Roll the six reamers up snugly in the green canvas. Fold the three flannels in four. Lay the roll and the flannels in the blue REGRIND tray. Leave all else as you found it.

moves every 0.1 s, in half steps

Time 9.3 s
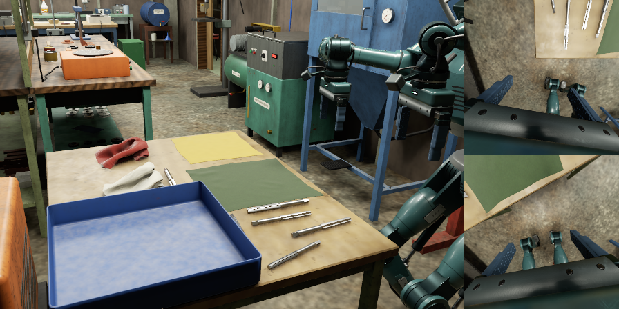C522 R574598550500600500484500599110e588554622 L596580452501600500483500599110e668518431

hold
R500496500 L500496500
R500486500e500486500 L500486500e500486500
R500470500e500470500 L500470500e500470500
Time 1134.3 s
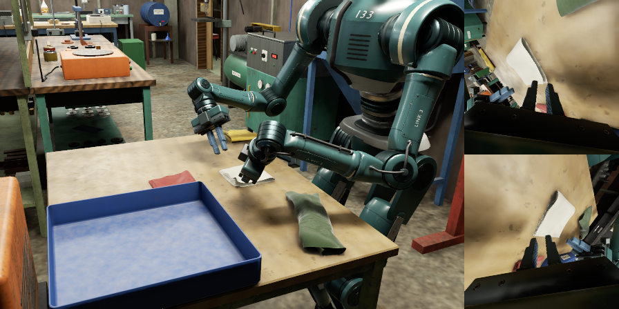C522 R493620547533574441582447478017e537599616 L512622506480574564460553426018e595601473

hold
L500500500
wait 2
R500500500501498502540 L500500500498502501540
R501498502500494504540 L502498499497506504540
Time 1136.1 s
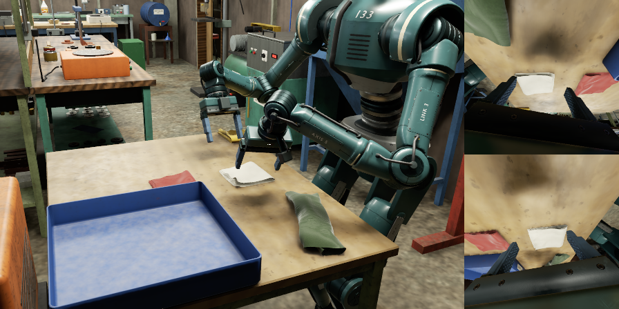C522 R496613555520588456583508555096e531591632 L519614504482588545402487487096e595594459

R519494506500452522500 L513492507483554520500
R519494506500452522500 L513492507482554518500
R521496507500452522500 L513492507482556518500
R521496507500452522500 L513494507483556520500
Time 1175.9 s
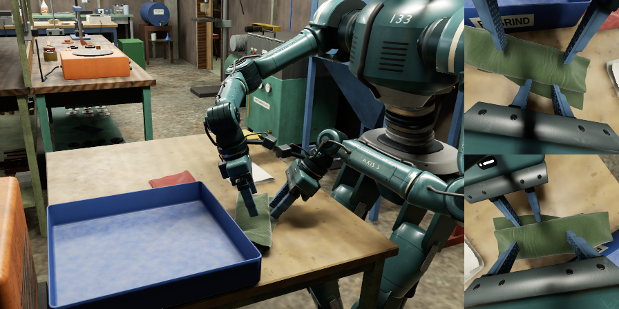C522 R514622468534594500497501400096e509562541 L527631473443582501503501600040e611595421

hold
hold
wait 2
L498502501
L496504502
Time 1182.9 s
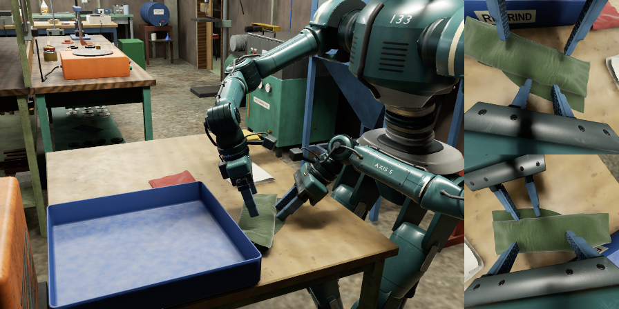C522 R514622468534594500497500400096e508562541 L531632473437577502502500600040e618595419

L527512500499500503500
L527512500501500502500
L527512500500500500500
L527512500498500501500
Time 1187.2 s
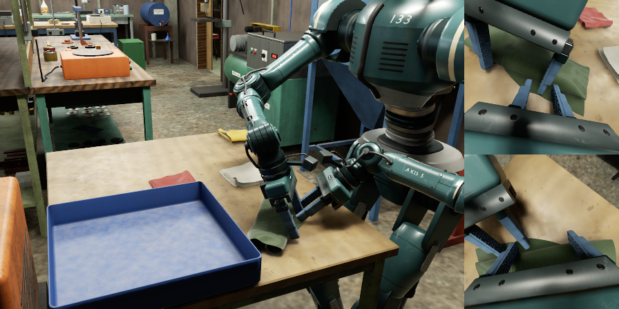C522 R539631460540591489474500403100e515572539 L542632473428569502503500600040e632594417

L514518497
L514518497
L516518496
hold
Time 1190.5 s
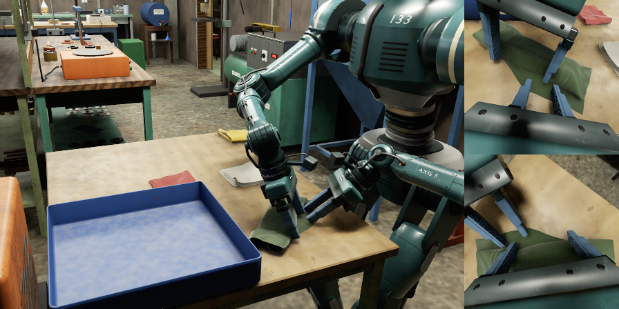C522 R539631460540591489474500403100e515572539 L548632471427569503503500600040e638592415

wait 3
L514520497
L514522497
L516522496
L518524495
L521524496
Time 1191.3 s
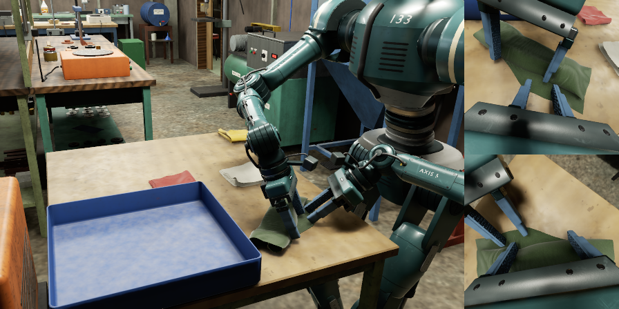C522 R539631460540591489474500403100e515572539 L548632471427568503503500600040e639592415

L521524496
L521524496
L520524495
L520524495
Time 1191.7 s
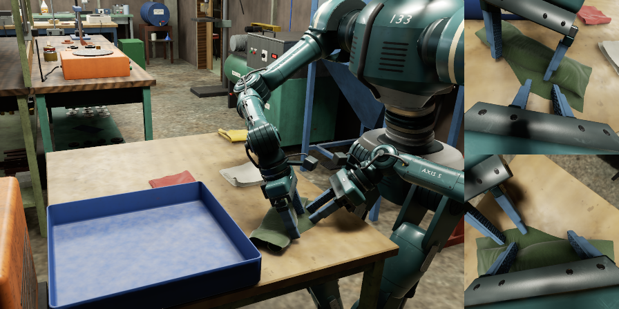C522 R539631460540591489474500403100e515572539 L550632471427568503503500600040e640591414

L520524495
L521524496
L521524496
L520522495
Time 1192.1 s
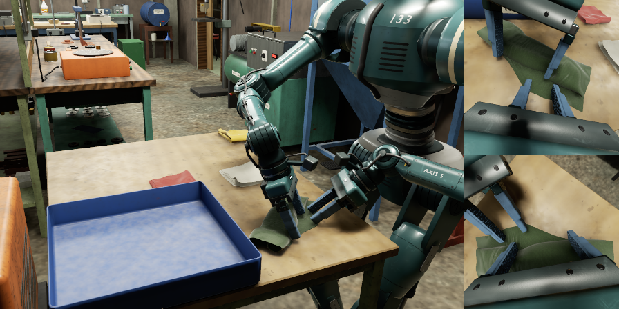C522 R539631460540591489474500403100e515572539 L551632471427568503503500600040e641591414

hold
L516524496
L516524496
hold
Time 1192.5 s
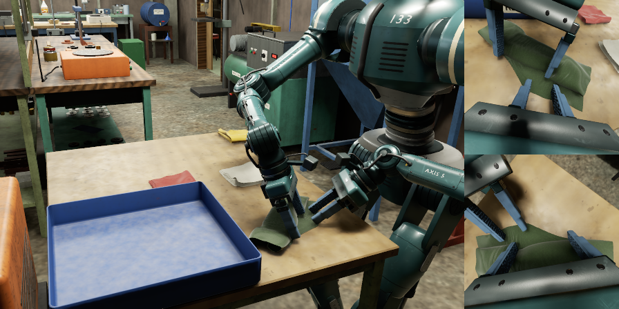C522 R539631460540591489474500403100e515572539 L551632471427568503503500600040e641591414

hold
hold
L516520496499498489493
L515514495
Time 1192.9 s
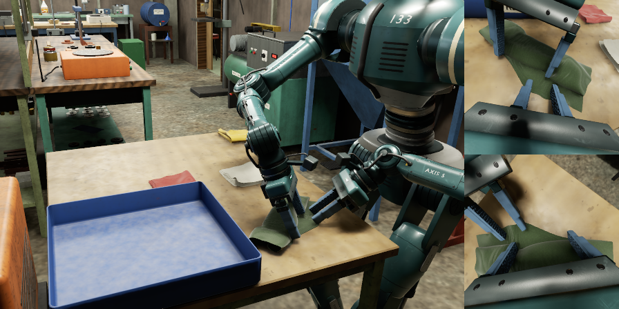C522 R539631460540591489474500403100e515572539 L551632470428569502503500600034e641591414

L510508493500502491493
L503502487498508492493
L494500479499514494493
L487500475499518494493
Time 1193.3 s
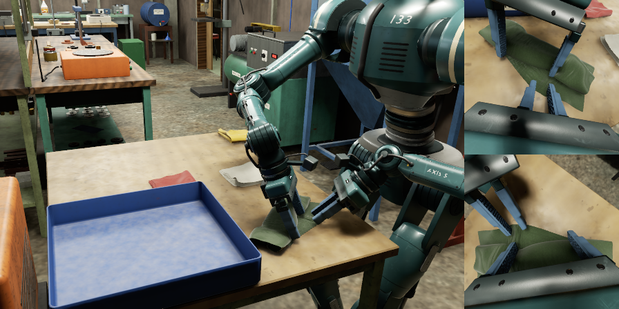C522 R539631459540591489474500403100e515572539 L551632467431572507510500599020e640588410

L482500473500520496493
L483498475500520496493
L484500477499518498494
L486502480499518498495
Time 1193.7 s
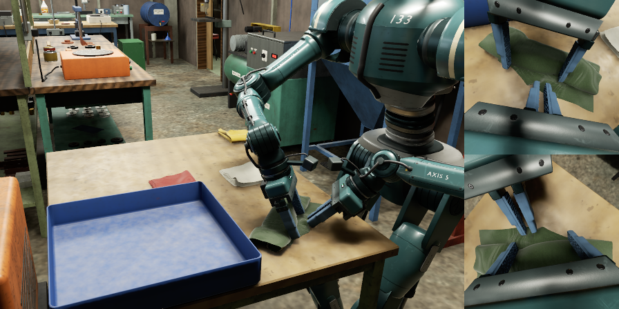C522 R539631459540591489474500403100e515572539 L548631463434573515522500598010e637580403

L488506486501516497500
L487506488502514499497
L489508492500514500500
L490510489499514498500
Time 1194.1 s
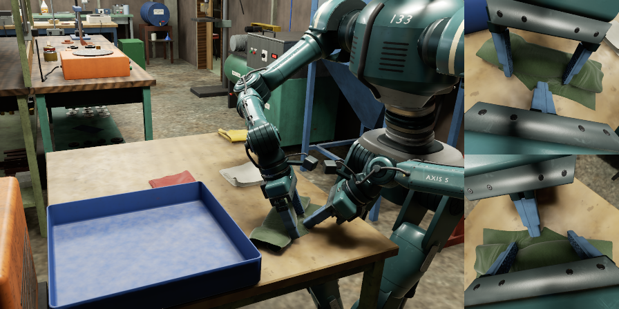C522 R539631460540591489474500403100e515572539 L546632460436573524534499594000e635576399

L490514489499512498500
L490516489499510498500
L494516492499508498500
L496518491
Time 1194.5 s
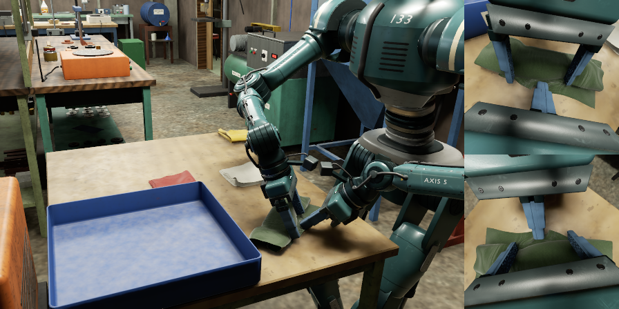C522 R539631460540591489474500403100e515572539 L544632459437572529541498591000e633573397

L498518492498502496500
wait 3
L502516495
hold
L502514495
hold
hold
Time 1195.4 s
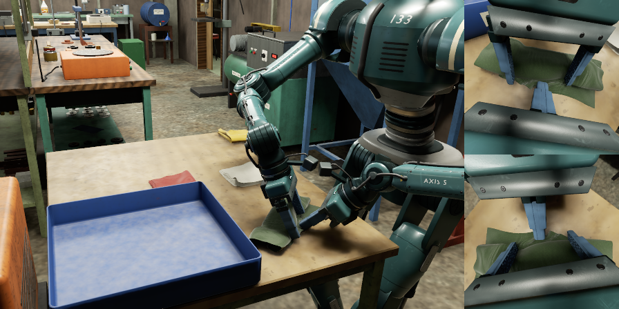C522 R539631460540591489474500403100e515572539 L543632459438572530542498591000e632572396

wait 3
L502516495
L501520493
L503524492
L504526491
L504528491
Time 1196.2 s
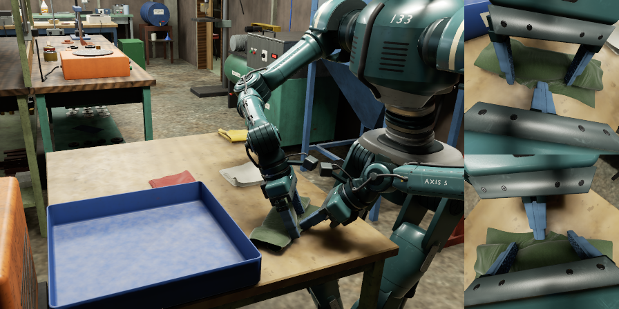C522 R539631460540591489474500403100e515572539 L543632459437572531542498591000e633572396

L506528490
L508528489
L508530489
L510530488
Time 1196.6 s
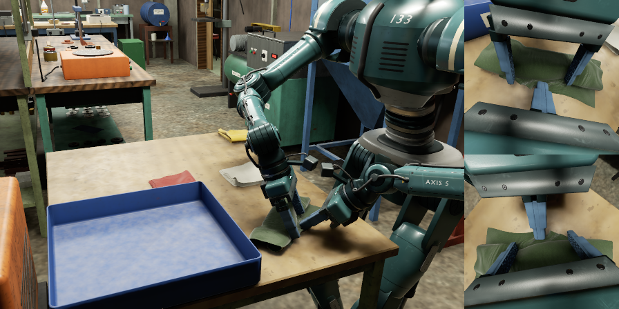C522 R539631460540591489474500403100e515572539 L544632459437571531543498590000e633572396

L512530487
L512530487
L512530487
L513530487
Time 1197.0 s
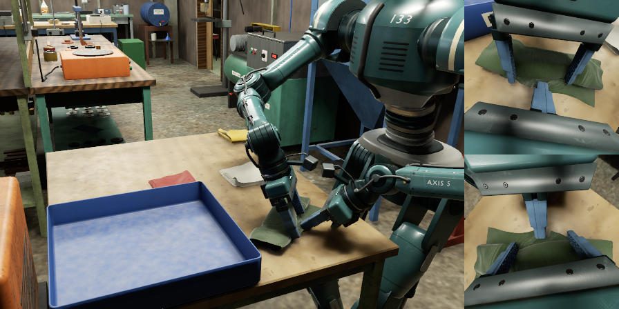C522 R539631460540591489474500403100e515572539 L544632458436571531542498591000e634572396

hold
L514530488
hold
L513532489
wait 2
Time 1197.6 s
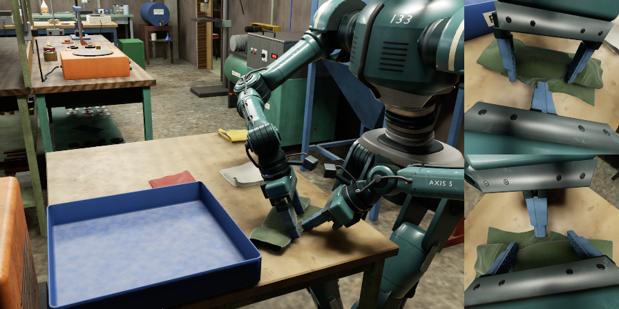C522 R539631460540591489474500403100e515572539 L544632458436570531542498591000e635571396

hold
L511526490
L509522491
L507514492
L504506494
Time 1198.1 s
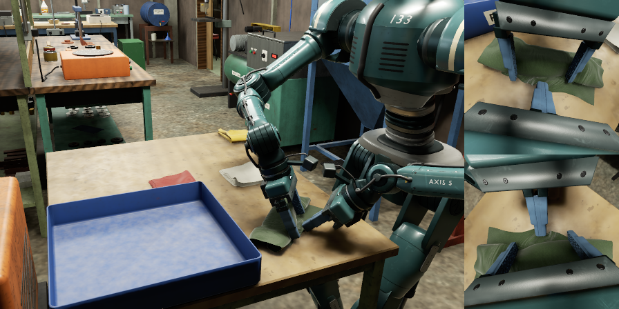C522 R539631460540591489474500403100e515572539 L545632458437572530542498591000e635571396

L502498495
L501490497
L498484501
L498488501
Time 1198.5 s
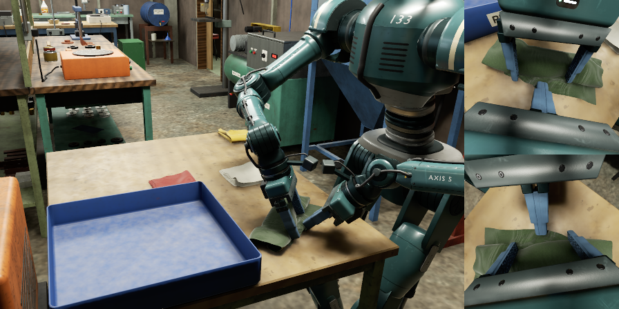C522 R539631459540591489474500403100e515572539 L545629457439574529541499591000e634570395

hold
hold
hold
L500500500500500500538
L500498500
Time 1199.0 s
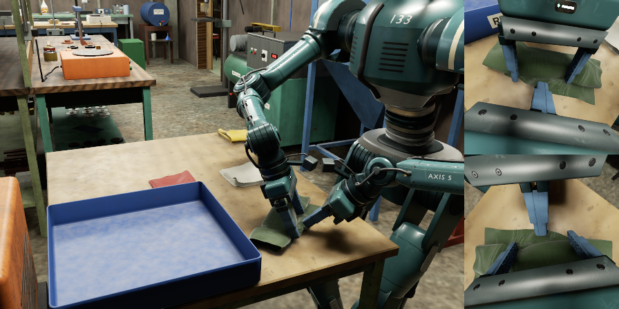C522 R539631459540591489474500403100e515572539 L545629457439574529541499591000e634570395

L500494500
L500492500
L500492500
L498492501501502502500
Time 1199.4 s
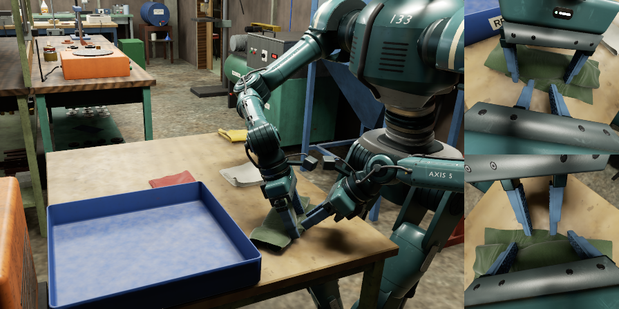C522 R539631459540591489474500403100e515572539 L545627457439574529541499591035e634569395

L495496503499508503500
L490500503500512504500
L488502504500514504500
L488504504502514504500
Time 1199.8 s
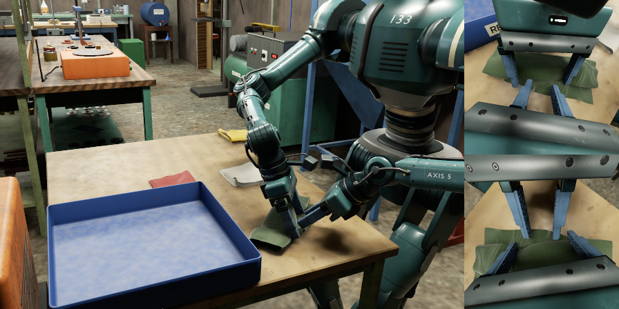C522 R539631459540591489474500403100e515572539 L543627457439572533548500588038e632568394

L491508504502510504500
L495510503501506502500
L498512501
L499512498
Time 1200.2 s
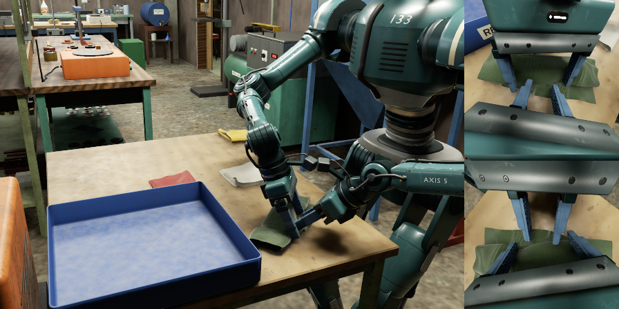C522 R539631459540591489474500403100e515572539 L542629458440571537553500585038e631568394

L500514500
L501512502
L500508500
L500506500
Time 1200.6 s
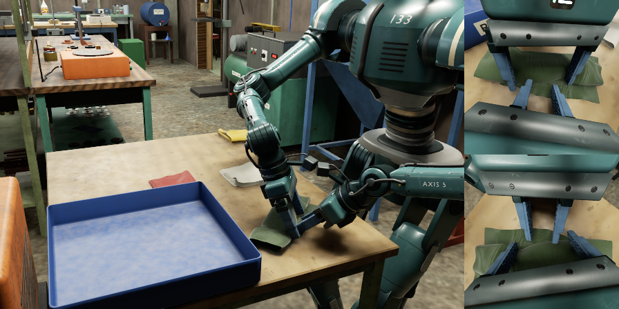C522 R539631459540591489474500403100e515572539 L542631458440571537553500585038e631569394

hold
hold
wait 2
L497502499
hold
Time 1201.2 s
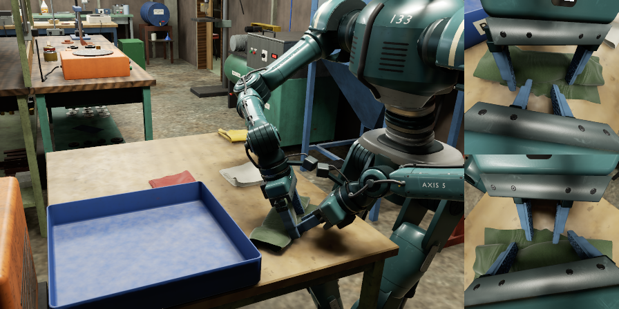C522 R539631459540591489474500403100e515572539 L542631458440571537553500585038e630569394

L500504500
hold
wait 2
L500504500500500500490
L500504500500500500490
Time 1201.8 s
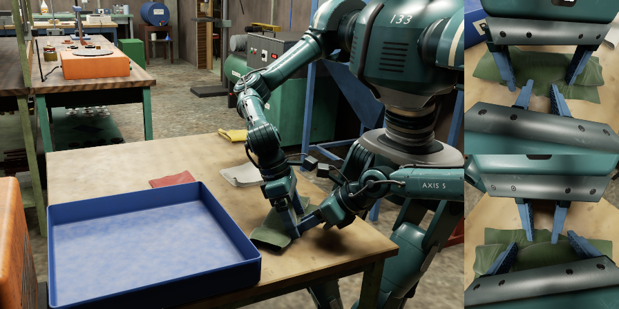C522 R539631459540591489474500403100e515572539 L542631458439570538553500585030e630569394

L499504498497500499490
L499504498497500499490
L499504498499500498490
L501504497500500500491
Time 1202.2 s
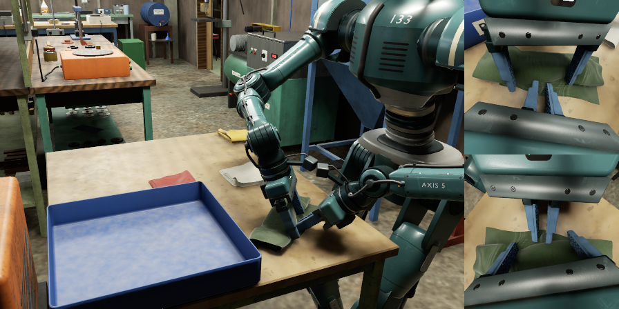C522 R539631459540591489474500403100e515572539 L542631458440571537553500585011e630569394

L501504497500500500493
L501504497499500498495
hold
hold
L502504499
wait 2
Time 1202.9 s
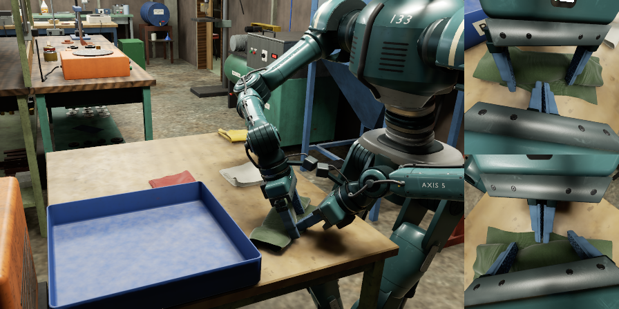C522 R539631459540591489474500403100e515572539 L542631458440570538553500585004e630569394

hold
hold
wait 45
L504504498
L505504497
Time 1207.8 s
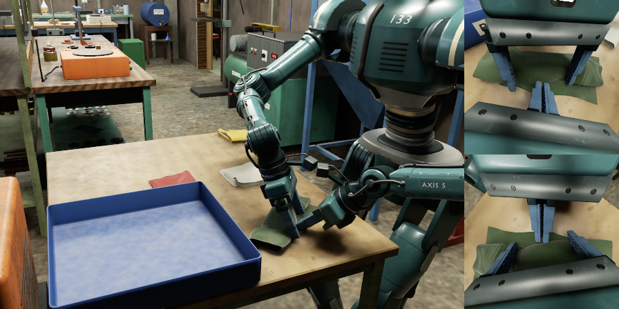C522 R539631459540591489474500403100e515572539 L542631458440570538553500585004e630569394

L506502499
L506502499
L505502497
L507502496
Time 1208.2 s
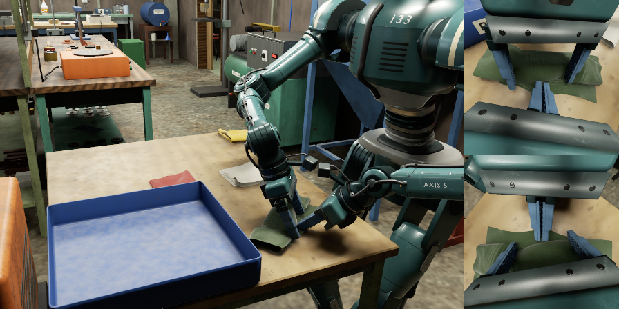C522 R539631459540591489474500403100e515572539 L543631458440571538553500585003e631569394

L508502498
L508500498
hold
L508500498
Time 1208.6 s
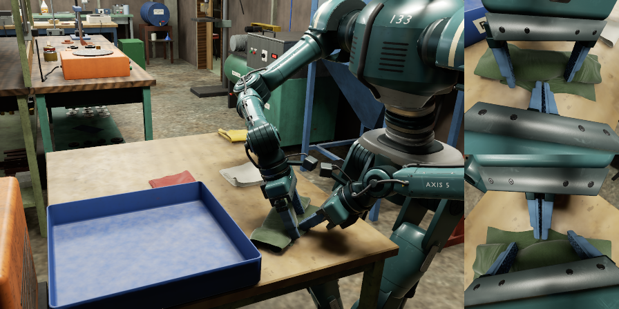C522 R539631459540591489474500403100e515572539 L543631458440571537553500585003e632568394

L508500498
L508500498
hold
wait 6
L505500497
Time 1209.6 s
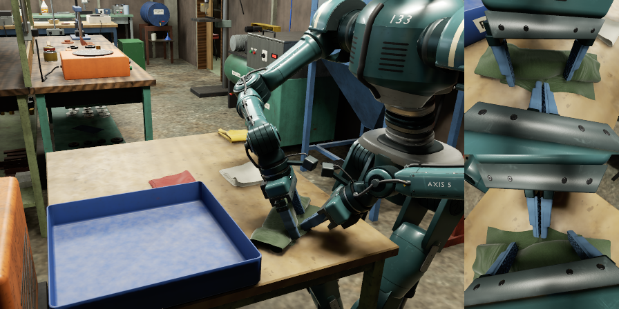C522 R539631459540591489474500403100e515572539 L544631458440570537553500585003e632568394

hold
L506500499
L508502498
L510502497
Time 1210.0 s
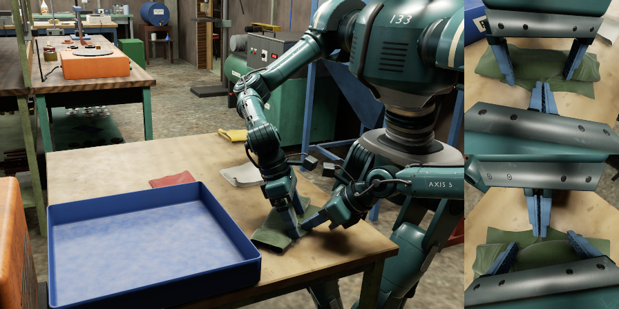C522 R539631459540591489474500403100e515572539 L545631458440570538553500585003e633568394

hold
L507500496
L509500496
L510502497
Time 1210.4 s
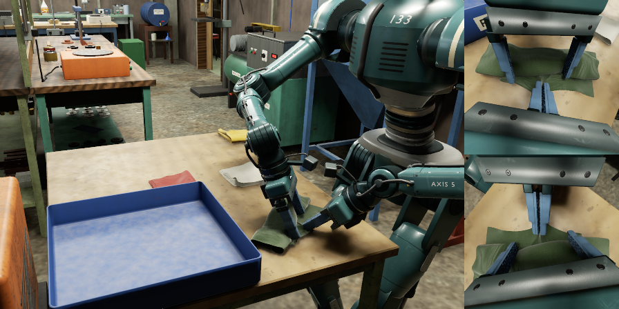C522 R539631459540591489474500403100e515572539 L546631458440570538553500585003e634567394

L508502498
L507500496
L509500496
hold
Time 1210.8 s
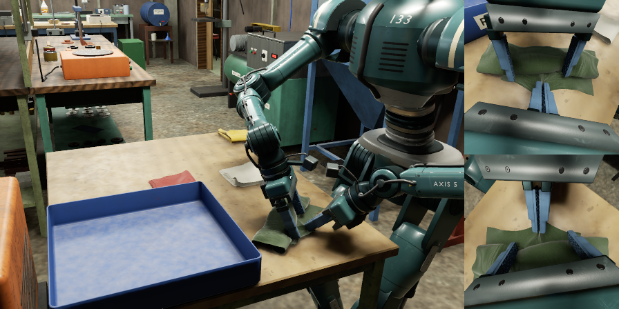C522 R539631459540591489474500403100e515572539 L547631457440570538553500585003e635567394

L508502498
hold
L507500496
hold
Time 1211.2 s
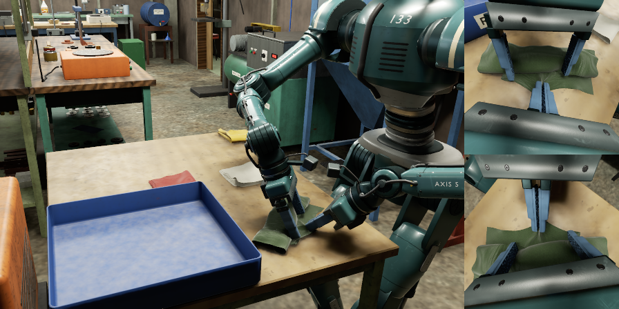C522 R539631459540591489474500403100e515572539 L547631457440570538553500585003e635567394

hold
hold
hold
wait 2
L505502497
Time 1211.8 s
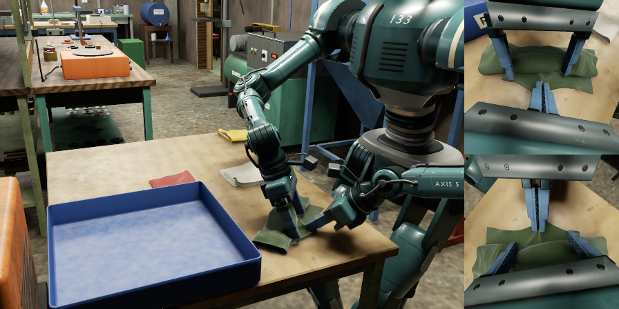C522 R539631459540591489474500403100e515572539 L547631457440570538553500585003e635567394

L507502496
hold
L510500497
hold
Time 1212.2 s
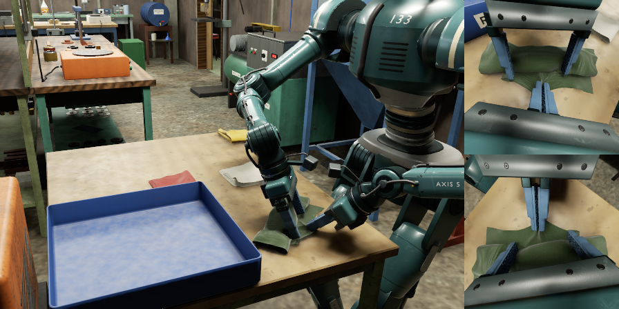C522 R539630459540591489474500403100e515572539 L548631457440570538553500585003e636567393

L509502496
L509502496
L511502495
hold
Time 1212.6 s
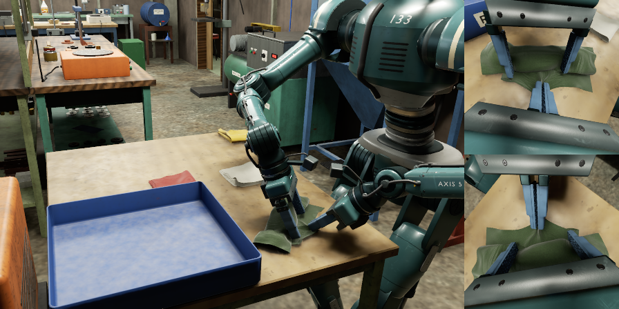C522 R539630459540591489474500403100e515572539 L548631457440570538553500585003e637566393

L509502496
L510502497
L511502495
L509500496
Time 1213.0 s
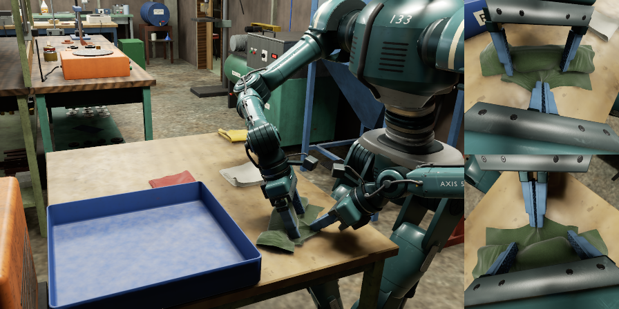C522 R539631459540591489474500403100e515572539 L550631457440570538553500585003e637566393

L509502496
L509502496
hold
L507502496
